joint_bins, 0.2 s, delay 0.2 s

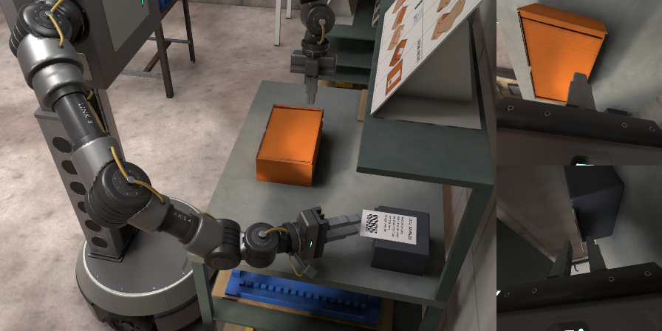R joints 53 42 -93 60 31 16 -11, 741 -324 898, 85 52 -7, -6 -4 -100, 24. L joints 95 8 -101 73 -68 13 69, 592 24 966, 0 -24 -97, 100 2 0, 0. Torso joints 764. Base. Camera 734 -1055 1725, -21 71 -67, 97 25 -4

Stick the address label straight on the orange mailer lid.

128 124 129 122 127 130 129 56 128 128 128 128 128 128 128 0 128 128 128 128
